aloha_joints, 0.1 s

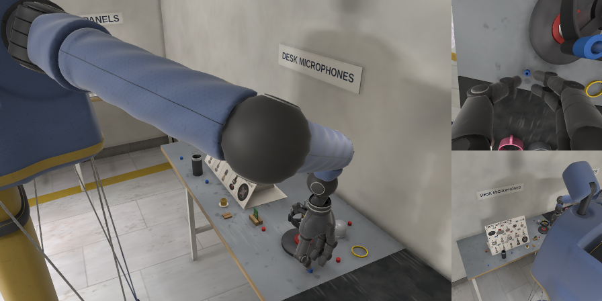R joints 64 76 -92 102 -64 -12 114, 570 -604 52, 0 0 -100, 100 1 0, 19, tips 0 -22 176, 15 20 178, -15 20 178. Torso joints 872. Base. Camera -54 -1106 797, 50 74 -45, 82 -57 -3
[1.118, 1.325, -1.607, 1.785, -1.125, -0.209, 1.981, 0.12, 0.000, -0.022, 0.176, 0.015, 0.020, 0.178, -0.015, 0.020, 0.178, 0.872, 0.000, 0.000, 0.000]

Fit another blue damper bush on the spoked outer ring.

[1.113, 1.322, -1.608, 1.780, -1.119, -0.210, 1.979, 0.13, 0.000, -0.021, 0.176, 0.015, 0.020, 0.179, -0.015, 0.020, 0.178, 0.872, 0.000, 0.000, 0.000]
